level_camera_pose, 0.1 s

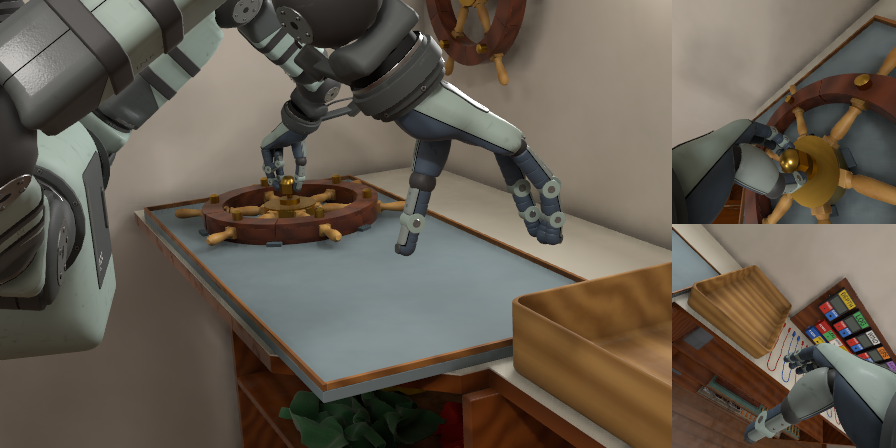R 85 198 659, 0 100 1, 98 0 20, 81, tips 13 -10 103, 18 89 104, 3 90 105, -11 90 102. L -104 363 1566, -1 100 -2, 74 0 -68, 26, tips 13 -19 104, 21 -58 106, 6 -57 105, -9 -36 47. Base. Camera 438, -2 27 96, 100 7 0
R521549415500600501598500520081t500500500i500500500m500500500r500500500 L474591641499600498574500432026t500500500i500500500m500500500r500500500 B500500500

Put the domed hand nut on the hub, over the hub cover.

L474592641499600498574500432011t501485496i499509498m500506498r500501500
